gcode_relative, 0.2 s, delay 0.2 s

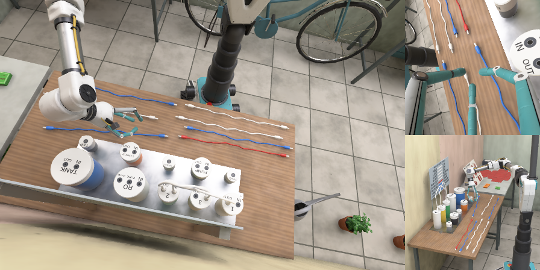R 430 -471 129, -18 53 -83, 25 -79 -56, 30, tips 0 -22 200, 18 11 199, -18 10 199. Base. Camera 808 -358 909, -36 17 -92, 13 98 13

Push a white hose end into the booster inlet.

G91 G1 X-14.3 Y1.3 Z-13.2 A3.3 B0.3 C-7.0 S29.8
